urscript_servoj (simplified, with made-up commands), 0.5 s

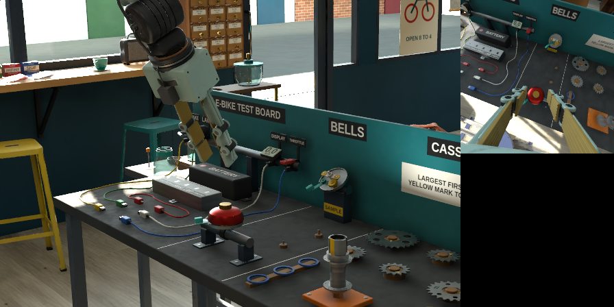R joints 35 16 133 63 23 74, 594 -254 237, 46 10 -88, 22 -98 0, 59. Torso joints 159. Camera -331 -1554 616, 58 78 -23, 80 -60 -3
servoj([0.6132, 0.2827, 2.3297, 1.1070, 0.3966, 1.2959])
rq_move(170)
set_torso([0.159])

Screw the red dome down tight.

servoj([0.6502, 0.2663, 2.3588, 1.2755, 0.4347, 1.1053])
